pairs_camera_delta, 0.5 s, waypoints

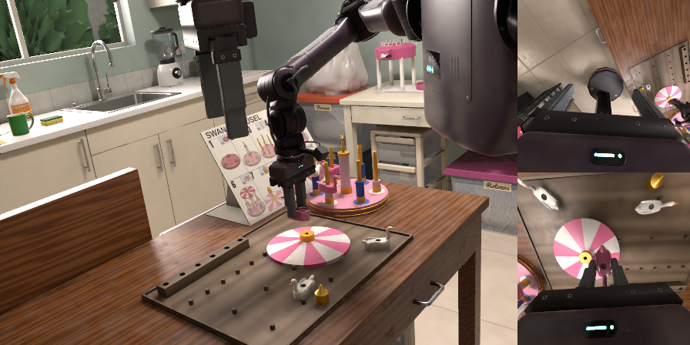R 87 84 1157, 12 94 31, -64 31 -70, 27. L -37 -62 550, 13 94 31, -26 -27 93, 110. Base. Camera 586, -13 -94 -31

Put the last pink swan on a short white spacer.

R: position x=+112 y=-104 z=+131 rotation rx=+4.1 ry=+27.6 rz=+8.7 grip=-27 | L: position x=+0 y=+0 z=+0 | base forward=+0 left=+0 turn_left=+0.0
